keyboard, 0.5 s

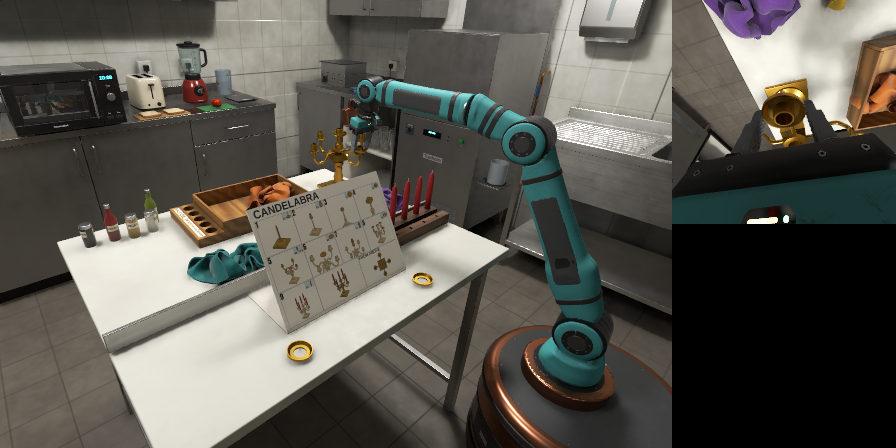R 101 451 1468, -13 98 16, -77 0 -63, 55. Base. Camera 663, 1 47 88, 100 -2 0

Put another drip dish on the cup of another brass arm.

> f6 x10
